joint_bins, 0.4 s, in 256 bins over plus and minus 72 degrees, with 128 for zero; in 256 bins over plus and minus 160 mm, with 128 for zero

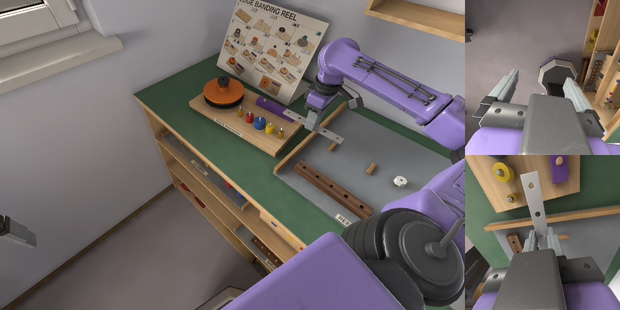R joints 101 95 84 105 -50 -117 34, 407 -506 905, -1 0 -100, 28 -96 0, 23. L joints 165 -12 -11 120 35 -57 -5, 428 276 950, 0 0 -100, 0 -100 0, 94. Torso joints 674. Base. Head -31 52. Camera 114 -39 1382, 52 -32 -79, -52 -85 0

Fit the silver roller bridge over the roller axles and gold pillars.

128 97 125 108 129 133 134 0 128 128 128 128 128 128 128 255 128 128 128 128 128 128
